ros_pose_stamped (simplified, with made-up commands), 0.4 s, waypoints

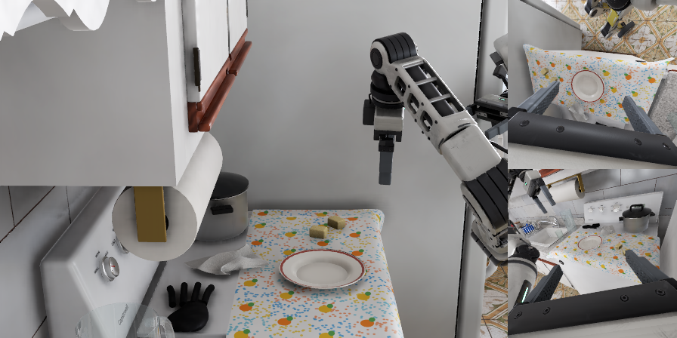R 314 -63 245, 19 94 -28, 98 -20 -1, 110. L 213 361 291, 19 -21 -96, -57 77 -28, 110. Camera -555 1325 694, 72 -61 -33, -65 -76 -2
right_pose: {position: {x: 0.3137, y: -0.0627, z: 0.2448}, orientation: {x: -0.622, y: -0.504, z: -0.463, w: 0.379}}
right_gripper: {position: 0.1100}
left_pose: {position: {x: 0.2134, y: 0.3612, z: 0.2914}, orientation: {x: -0.314, y: 0.939, z: -0.131, w: 0.057}}
left_gripper: {position: 0.1100}

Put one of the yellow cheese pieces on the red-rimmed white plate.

right_pose: {position: {x: 0.3138, y: -0.0626, z: 0.2447}, orientation: {x: -0.623, y: -0.504, z: -0.462, w: 0.379}}
left_pose: {position: {x: 0.2420, y: 0.4058, z: 0.2373}, orientation: {x: -0.525, y: 0.818, z: -0.233, w: 0.023}}
